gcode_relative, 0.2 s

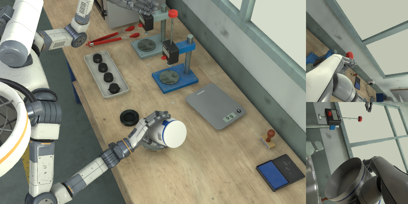R 434 -256 1011, 93 -27 -25, 36 58 73, 96, tips 17 -14 122, 22 108 123, 5 100 126, -12 97 122, -28 105 101. L 504 78 1313, 21 -98 1, -91 -19 38, 96, tips 15 12 123, 21 -106 124, 4 -106 125, -13 -107 122, -28 -104 102. Camera 66 -930 2031, 29 60 -75, 91 -42 1

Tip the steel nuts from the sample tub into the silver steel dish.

T1 G91 G1 X-0.1 Y2.7 Z0.1 A-2.3 B-0.2 C0.1 S88.0
